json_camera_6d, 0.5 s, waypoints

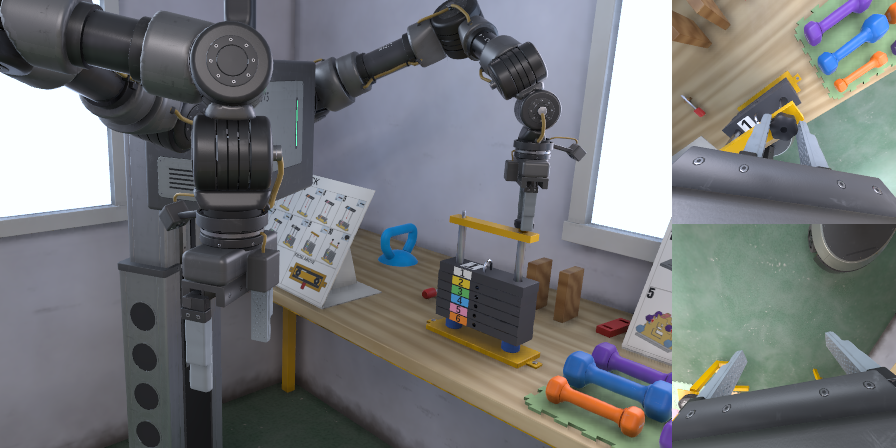R -107 133 645, -3 97 25, 36 -22 91, 110. L 356 -5 1165, -3 97 25, -14 24 -96, 36. Base. Camera 1308, 3 -97 -25
{"right": {"position": [-0.107, 0.133, 0.645], "rotation": [-0.932, -0.121, 0.340, 0.359, -0.221, 0.907], "gripper": 0.110}, "left": {"position": [0.356, -0.005, 1.165], "rotation": [0.990, 0.063, -0.124, -0.136, 0.240, -0.961], "gripper": 0.036}, "base": [0.000, 0.000, 0.000]}

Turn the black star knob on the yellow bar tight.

{"right": {"position": [-0.107, 0.133, 0.645], "rotation": [-0.932, -0.121, 0.340, 0.360, -0.221, 0.907], "gripper": 0.110}, "left": {"position": [0.355, -0.005, 1.165], "rotation": [0.548, 0.229, -0.805, -0.836, 0.114, -0.537], "gripper": 0.026}, "base": [0.000, 0.000, 0.000]}
